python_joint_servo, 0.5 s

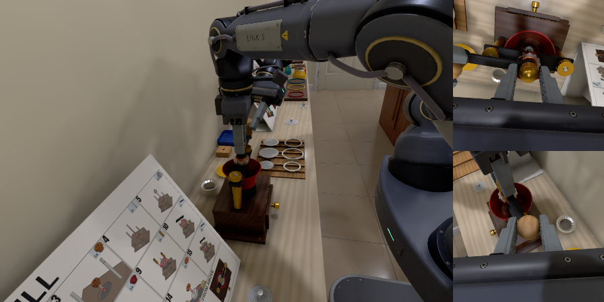R joints 11 23 22 101 25 37 -79, 516 -56 1019, 31 70 -64, 92 -40 0, 29. L joints -9 43 32 71 -37 86 -131, 515 38 1010, 0 0 -100, -9 100 0, 30. Torso joints 460. Base. Camera 394 531 1285, 26 -83 -50, -96 -25 -9
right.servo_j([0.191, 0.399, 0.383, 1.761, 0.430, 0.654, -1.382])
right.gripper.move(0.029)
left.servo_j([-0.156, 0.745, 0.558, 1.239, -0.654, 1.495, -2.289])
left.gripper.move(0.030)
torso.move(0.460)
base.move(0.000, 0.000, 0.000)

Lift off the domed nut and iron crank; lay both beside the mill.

right.servo_j([0.192, 0.400, 0.383, 1.761, 0.430, 0.655, -1.382])
right.gripper.move(0.018)
left.servo_j([-0.167, 0.744, 0.531, 1.244, -0.641, 1.481, -2.179])
left.gripper.move(0.015)
